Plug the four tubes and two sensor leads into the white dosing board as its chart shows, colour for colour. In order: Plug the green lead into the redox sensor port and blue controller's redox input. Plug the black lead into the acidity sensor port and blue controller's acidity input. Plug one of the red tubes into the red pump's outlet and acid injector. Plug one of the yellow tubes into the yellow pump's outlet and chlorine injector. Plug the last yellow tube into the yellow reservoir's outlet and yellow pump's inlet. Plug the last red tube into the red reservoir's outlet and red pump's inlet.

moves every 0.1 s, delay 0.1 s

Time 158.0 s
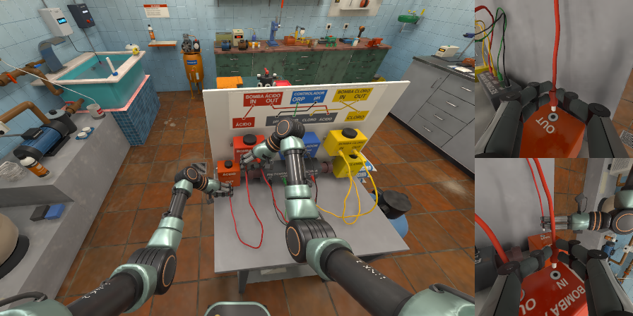C545 R508629365445584503417446484005t500489644i512511646m488512647e544610288 L488674363566574515426567500005t500511644i512490645m488488647e446621274 E500546

L501498501500500500500
hold
hold
hold
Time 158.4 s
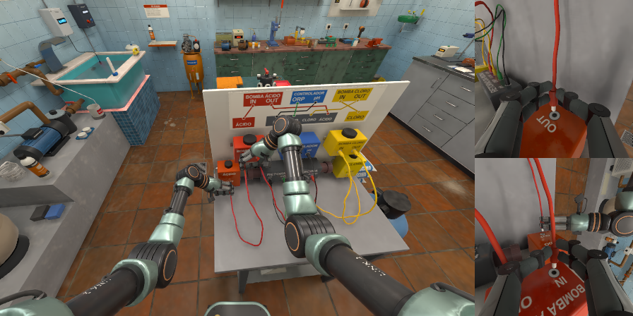C545 R507629367446584503417447483005t500489644i512511646m488512647e544608290 L489674364566574515426567501005t500511644i512490645m488488647e447620277 E500546

hold
R499499503 L499500503
R499499507499501500500 L499499506500500499500
R499499508 L499499507
R499499506 L499499506
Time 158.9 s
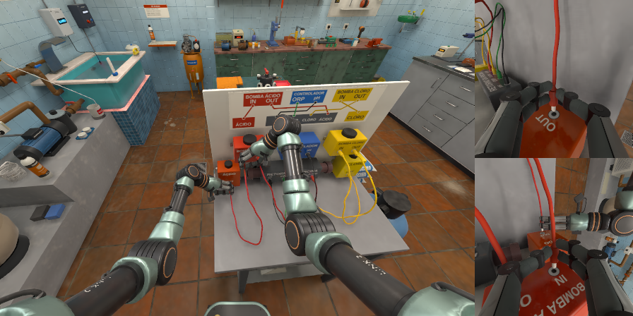C545 R507629368446584503417447483005t500489644i512511646m488512647e544607292 L489674366567573515426567500005t500511644i512490645m488488647e446619279 E500546

R499498506 L499499506
R500498505 L499498505
R500498505 L499498505
R500498507 L499498506
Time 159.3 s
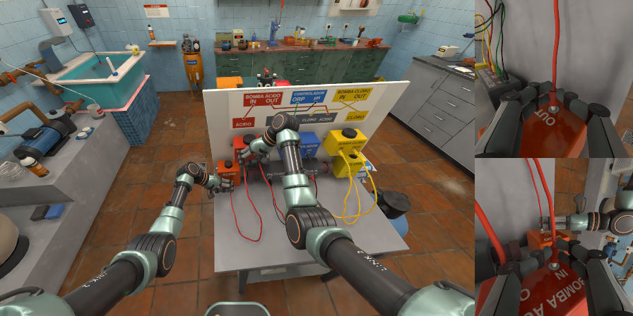C545 R507629371446584502417447484005t500489644i512511646m488512647e544604294 L488675368567573514426568501005t500511644i512490645m488488647e446617282 E500546

L499498505
hold
hold
R500499505 L500498505
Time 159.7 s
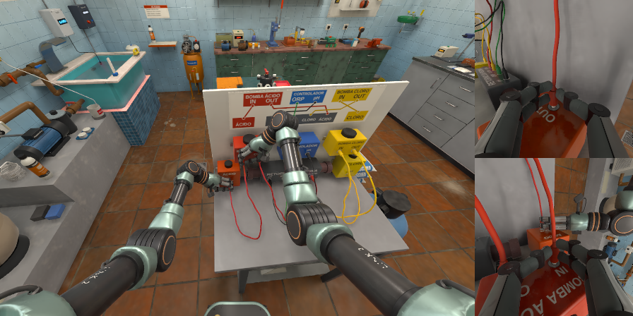C545 R507629373446584502417447484005t500489644i512511646m488512647e545603296 L488674371567573514426567500005t500511644i512490645m488488647e445615284 E500546

R500499509 L499498508
R500499511 L499498510
R500499513 L499498512
R499499513 L499499513
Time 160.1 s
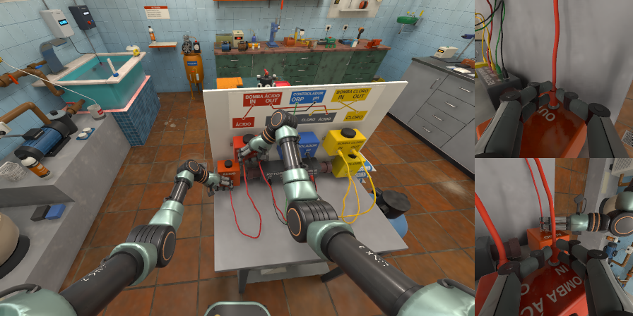C545 R506629375446584501417447484005t500489644i512511646m488512647e545601299 L488675373567573514426568500005t500511644i512490645m488488647e445613288 E500546

R499500510 L499499510
hold
hold
R499499511 L499499510
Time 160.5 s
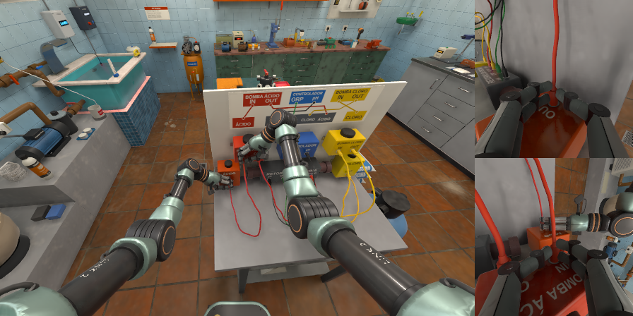C545 R506629377446584501417447484005t500490644i512511646m488512647e545600301 L488674374567573513426568500005t500511644i512490645m488488647e445611291 E500546

hold
R500499509 L499499508
R500500506 L500499505
R500500503 L500499502
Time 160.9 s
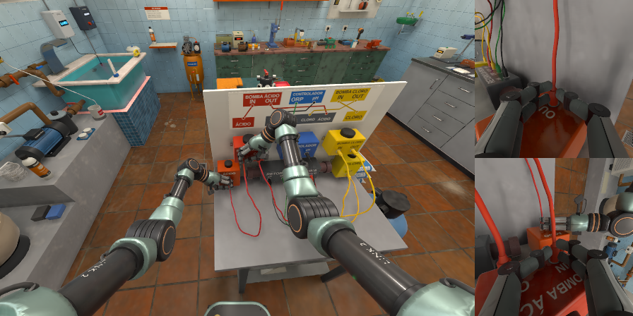C545 R506629377446584501417447484005t500490644i512511646m488512647e545600301 L488674374567573514426568500005t500511644i512490645m488488647e445612291 E500546

R500499500 L500499499
R501499499 L500499498
R501499498 L500499498
hold
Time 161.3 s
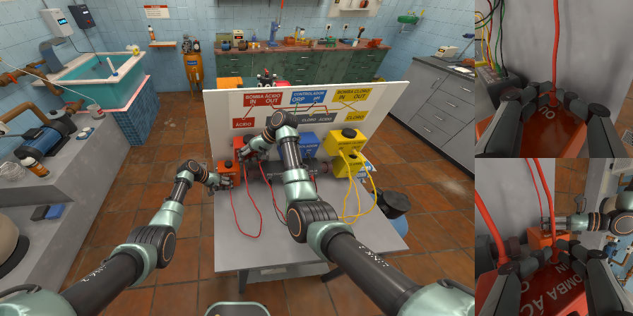C545 R507629374446584502417447484005t500490644i512511646m488512647e545602297 L488674372567573514426568500005t500511644i512490645m488488647e445614286 E500546

L500499498
hold
hold
hold
hold
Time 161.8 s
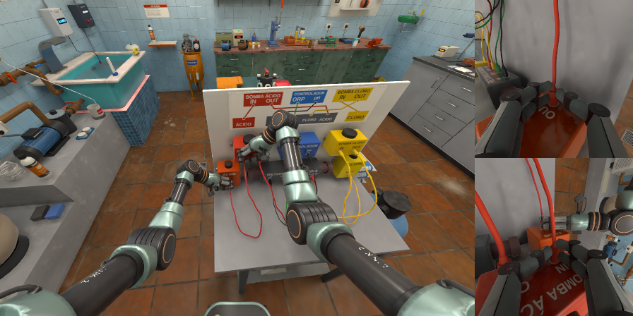C545 R507629374446584503417447484005t500490644i512511646m488512647e545602296 L488674371567573515426568500005t500511644i512490645m488488647e445614284 E500546

L501499496
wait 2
Rt500530481m500472485
Rt500519489i500486493m500482491 Lt500481489i500514493m500517491
Rt500497499i500504499m500502498 Lt500503499i500495500m500497498
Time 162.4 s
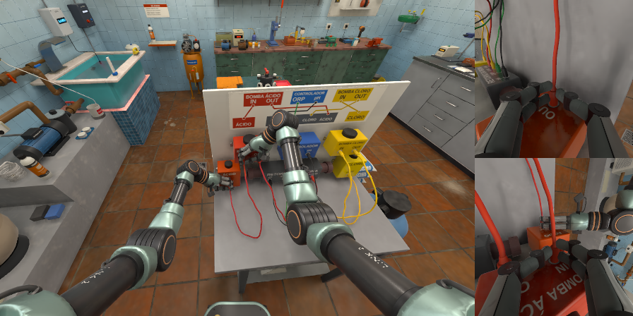C545 R507629373446584503417447484005t500490644i512511646m488512647e545602295 L488674371567573515426567501005t500511644i512490645m488488647e446615283 E500546

Rt500481502i500518501m500516500 Lt500519502i500481501m500483500
Rt500478502i500520501m500519500 Lt500522502i500479501m500481500
R500500498t500477501i500518501m500517500 Lt500519502i500482501m500483501
Rt500482500i500508500m500508500 Lt500508500i500492500m500492500
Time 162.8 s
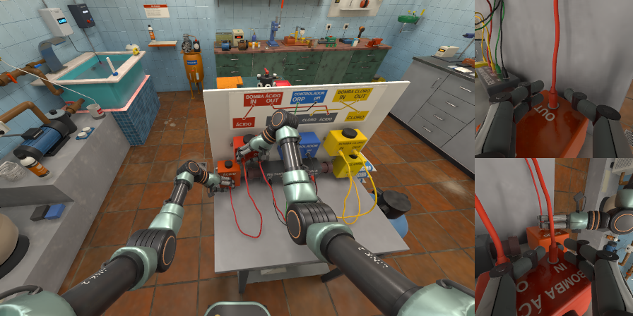C545 R507628374446584503417447484034t500476645i512526646m488526647e545602296 L488674371567573515426567501038t500528645i512474646m488473647e446615284 E500546

Rt500485500i500502500m500502500 Li500498500m500498500
R505503500 Lt500499500
Rt500490500 L502499500
hold
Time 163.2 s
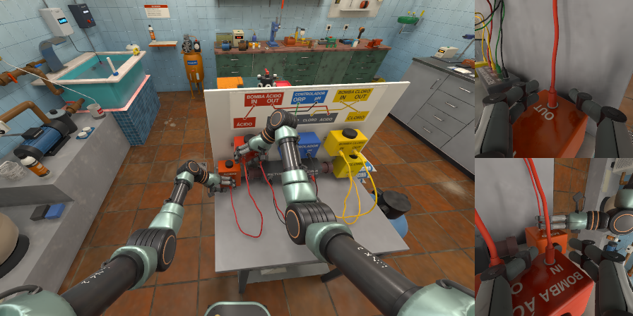C545 R506628374447584503416448484047t500467645i512531646m488531647e545602296 L489674371567573515426568501046t500532645i512469646m488469647e446615285 E500546

Rt500492500
R508502500 L501498499
R512496499 L496492497
R517489496500501502500t500493501 L491487493
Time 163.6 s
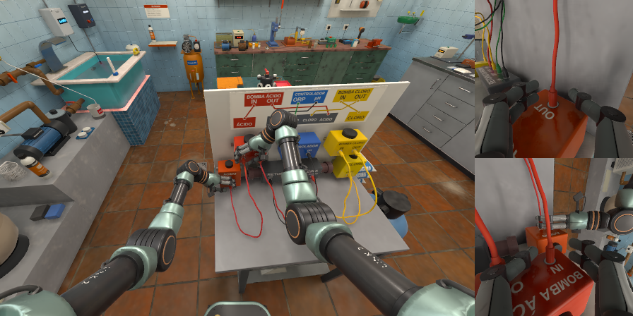C545 R507628374447585503416448484047t500466645i512531646m488531647e545602296 L488674371567573515426568501046t500532645i512469646m488469647e446615284 E500546

R519486488501503505500t500494501 L489484483500499500500
R517487479502505507500t500496501 L490487471
R513493469503508510500t500498500 L494492458501498500500
R509498464504511512500t500504500 L498497449502498499500
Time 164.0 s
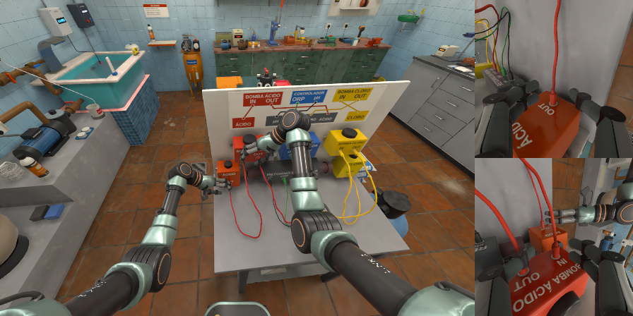C545 R512623369443582507418444486052t500461646i512531646m488531647e548607291 L483669364567573515426567500046t500532645i512469646m488469647e443621274 E500546

R507503461505512513500t500507500 L501501445502498498500
R508504462505512512500 L500502447502498498500
R510501467503510511500 L497499458501498499500
R512496474502507509500 L492495470500499499500
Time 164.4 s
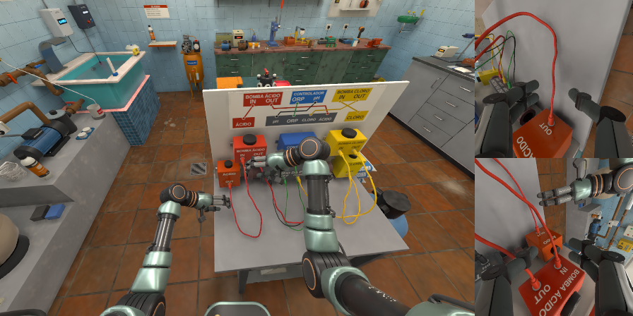C545 R515624355432570523427432495047t500466646i512531646m488531647e554622273 L483669343567571520427569499046t500532645i512469646m488469647e443630252 E500546

R517488487499503504500 L484490488
R522479498496498500500 L477486503499501498500
R525471511495495498500 L473481517499502498500
R524471518494495497500 L474481525499503498500
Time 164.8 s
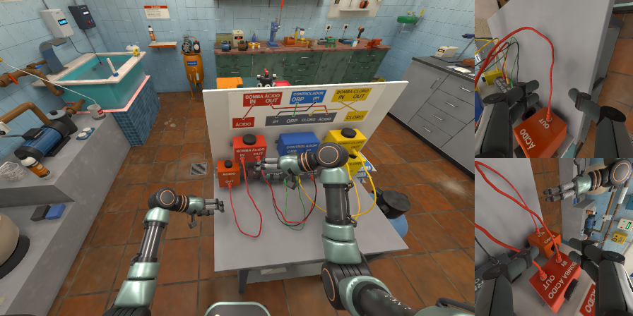C545 R523617350429566525432427499046t500468646i512531646m488531647e565625268 L475664338568570520429570499045t500532645i512469646m488469647e436631246 E500546

R519475517495496497500 L480484524
R512483510497497498500 L488489515
R506490503 L495493506
L498497500500500500500
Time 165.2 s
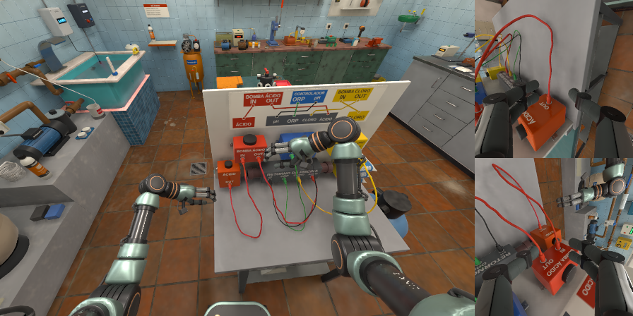C545 R530609355430569517430429500046t500468646i512531646m488531647e573616280 L468659345570569518430571500045t500532645i512469646m488469647e428628255 E500546

hold
hold
hold
hold
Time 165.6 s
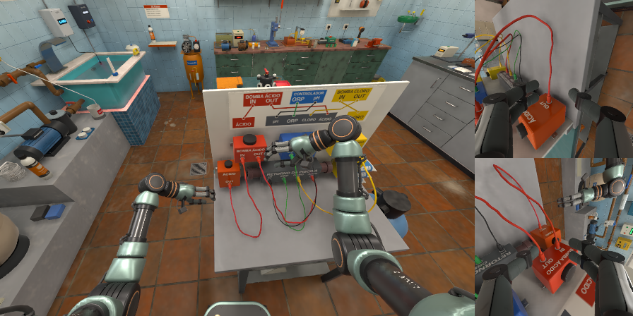C545 R531608355430570517429429500046t500468646i512531646m488531647e573615282 L467658346570569517430571500045t500532645i512469646m488469647e427628257 E500546

L501499500
R499499499 L501499501
hold
hold
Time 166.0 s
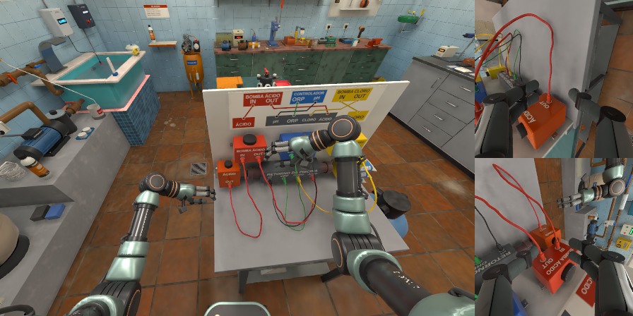C545 R530608356430570517429429500046t500468646i512531646m488531647e573615282 L468658347570569517430571500045t500532645i512469646m488469647e427628257 E500546

hold
hold
hold
hold
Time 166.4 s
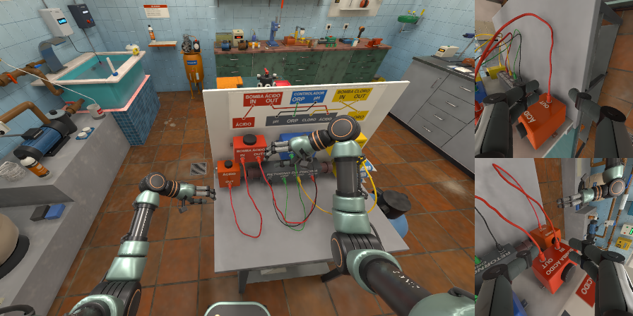C545 R530608356430570517429429500046t500468646i512531646m488531647e573615282 L468658347570569518430571500045t500532645i512469646m488469647e428628257 E500546

hold
hold
hold
hold
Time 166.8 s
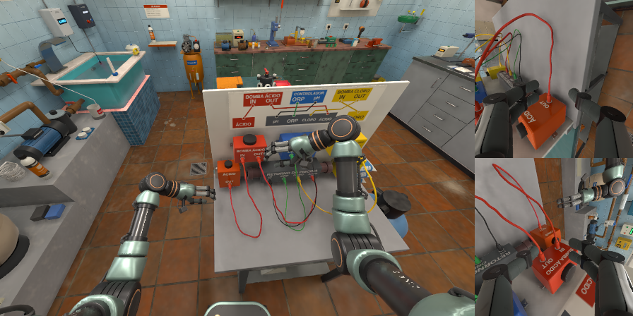C545 R530608356430570517429429500046t500468646i512531646m488531647e573615282 L468658347570569518430571500045t500532645i512469646m488469647e428628257 E500546

done
